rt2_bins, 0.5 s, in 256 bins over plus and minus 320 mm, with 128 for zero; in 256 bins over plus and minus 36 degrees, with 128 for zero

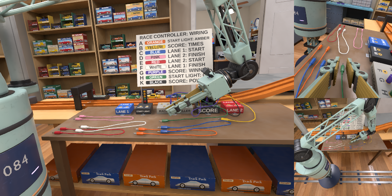R 491 420 59, -87 -14 -47, -16 99 0, 20. Base. Camera 514 -308 303, -17 95 -25, 99 16 -7

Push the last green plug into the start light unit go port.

0 123 128 120 128 128 128 226 128 128 128
